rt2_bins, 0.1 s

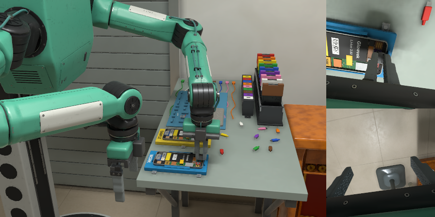R 395 -360 149, 0 0 -100, 0 100 0, 110. L 542 -42 37, 0 0 -100, 100 0 0, 11. Base. Camera 626 -1062 666, -18 89 -41, 98 18 -3

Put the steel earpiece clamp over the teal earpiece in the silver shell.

0 128 128 128 128 128 128 0 128 128 127 128 128 128 235 128 128 128
